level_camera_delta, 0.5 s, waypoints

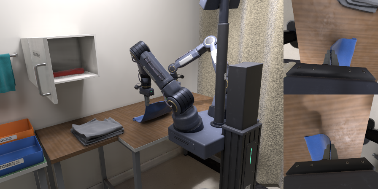R 217 504 1606, -1 100 0, 59 0 -81, 3. L 10 503 1454, 0 100 0, -59 -1 80, 3. Base. Camera 665, -2 28 96, 100 6 0

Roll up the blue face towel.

R528540461501500499501 L528540463500500500497 B500500500
